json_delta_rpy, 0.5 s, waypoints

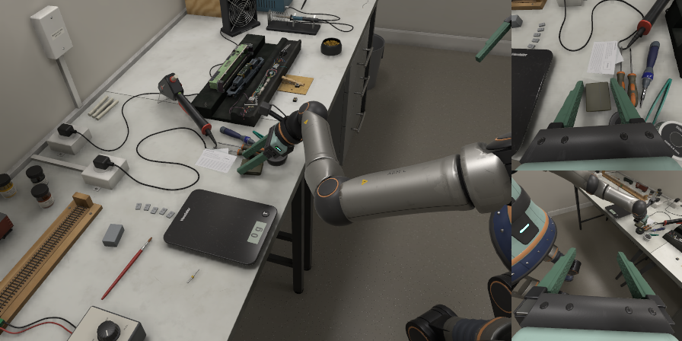R 364 -63 264, -16 84 -52, 98 18 -1, 80. L 593 452 25, 42 61 -67, 82 -57 -1, 51. Camera -225 730 796, 69 -26 -68, -41 -91 -7

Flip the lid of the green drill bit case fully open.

{"right": {"position": {"x": 0.0, "y": -0.1, "z": 0.0}}, "left": {"position": {"x": -0.1, "y": 0.2, "z": 0.1}, "grip": 0.43}}
